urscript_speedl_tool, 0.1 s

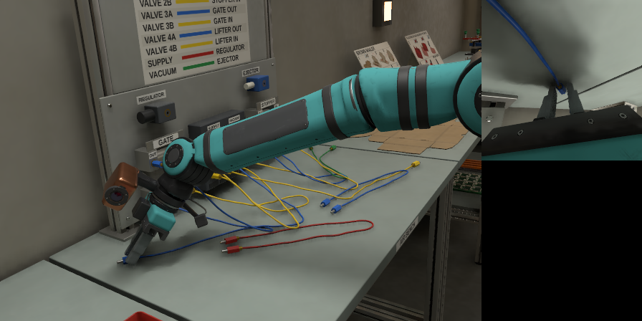R -254 456 825, -59 79 -17, 29 1 -96, 21. Camera 472, -2 31 95, 100 7 0

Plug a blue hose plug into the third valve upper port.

speedl(in_tool([0.000, 0.000, 0.000, 0.00, 0.00, 0.00]), a=5)
rq_move(255)
